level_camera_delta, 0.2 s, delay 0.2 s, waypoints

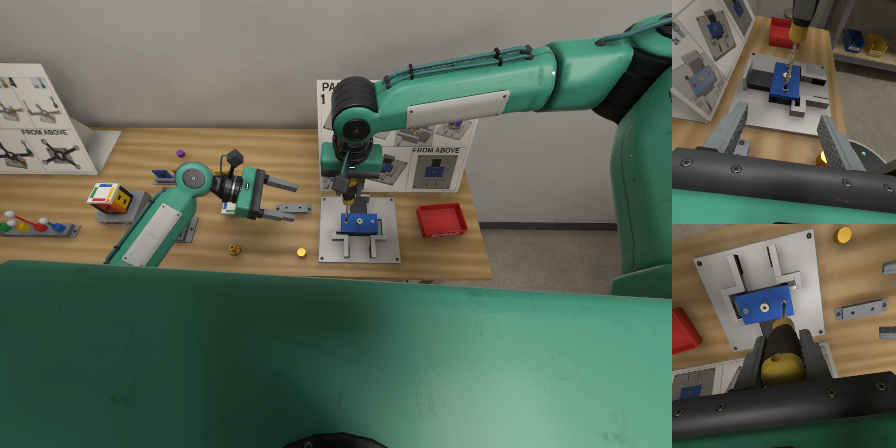R 28 483 329, 0 100 0, -100 0 5, 33. L -109 545 334, 90 43 0, 0 0 -100, 74. Base. Head 4 63. Camera 678, 0 89 45, 100 0 0

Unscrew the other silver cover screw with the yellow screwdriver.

R499501500500387500468 L500500500500500500500 B500500500 E499499
